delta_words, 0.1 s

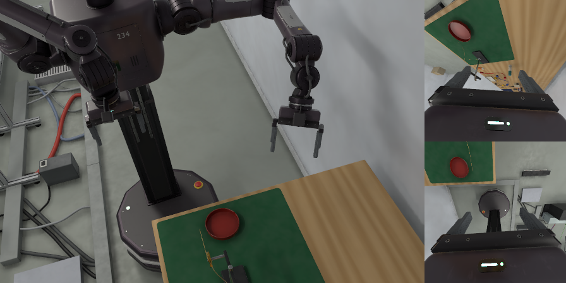R -327 787 761, 0 100 0, -95 0 -32, 110. L 143 912 769, -17 80 -57, 98 7 -20, 110. Camera 1985, -7 74 67, 100 10 0

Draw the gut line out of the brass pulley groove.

R right 0 tipaway 0 L left 18 down 23 near 25 tipnear 7 ccw 1 tipright 1
